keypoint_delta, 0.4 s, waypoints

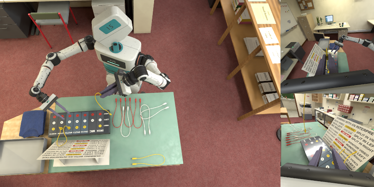R -506 1302 345, 70 50 -51, -58 -1 -81, 42. L -184 946 369, -80 55 -23, -28 0 96, 11. Base. Camera 1507, 2 93 37, 100 -2 0

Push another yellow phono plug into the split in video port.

R573499487512499560542500544 L483494533494491535480492553 B499500500
